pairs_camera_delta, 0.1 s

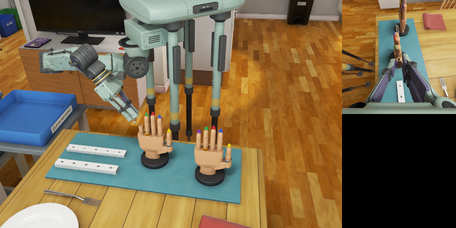R -135 -4 1095, 61 75 26, -31 53 -79, 16. Base. Camera 1622, -3 -83 -55

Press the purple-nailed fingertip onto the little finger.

position x=+9 y=+1 z=-3 rotation rx=-0.5 ry=-0.1 rz=+0.1 grip=-16 | base forward=+0 left=+0 turn_left=+0.0
